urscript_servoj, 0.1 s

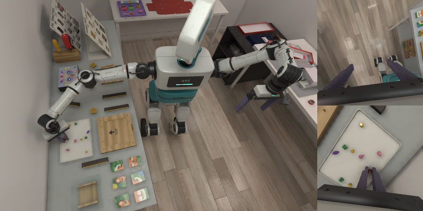R joints 41 85 -52 51 -86 79 -74, 314 -738 16, 0 0 -100, 62 -79 0, 15. L joints -18 140 49 88 139 -106 35, 379 276 425, 0 0 -100, 0 -100 0, 128. Torso joints 308. Base. Camera 748 -304 1121, -50 15 -85, 11 99 10
servoj([0.7141, 1.4882, -0.9044, 0.8889, -1.4977, 1.3824, -1.2936]) # right
rq_move(224) # right
servoj([-0.3125, 2.4496, 0.8484, 1.5288, 2.4218, -1.8579, 0.6091]) # left
rq_move(0) # left
set_torso([0.308])
set_base([0.000, 0.000, 0.0000])

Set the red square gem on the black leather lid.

servoj([0.7291, 1.5029, -0.8945, 0.9087, -1.5074, 1.4069, -1.2828]) # right
rq_move(230) # right
servoj([-0.3118, 2.4479, 0.8481, 1.5299, 2.4214, -1.8579, 0.6089]) # left
